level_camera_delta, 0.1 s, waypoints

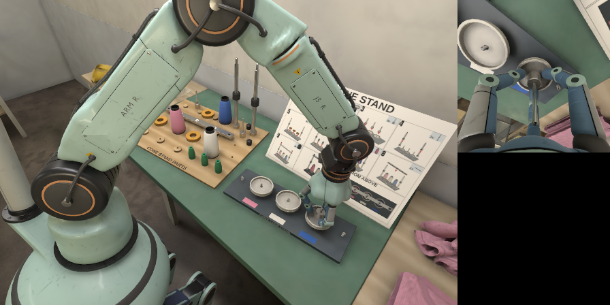R 231 564 395, 1 100 1, 84 0 -54, 33, tips 0 -24 146, 21 12 147, -21 12 146. Base. Camera 1397, -1 66 75, 100 1 0

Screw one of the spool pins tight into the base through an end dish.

R500499500500444500501t500500500i500500500m500500500 B500500500
